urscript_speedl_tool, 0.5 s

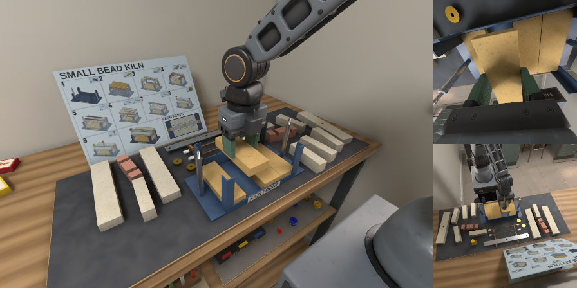R 55 277 390, 0 100 0, 86 0 51, 56. Base. Camera 410, -1 57 82, 100 1 0

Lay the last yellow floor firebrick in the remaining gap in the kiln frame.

speedl(in_tool([0.001, 0.002, 0.043, 0.00, -0.01, -0.01]), a=5)
rq_move(141)
set_base([0.000, 0.000, 0.000])
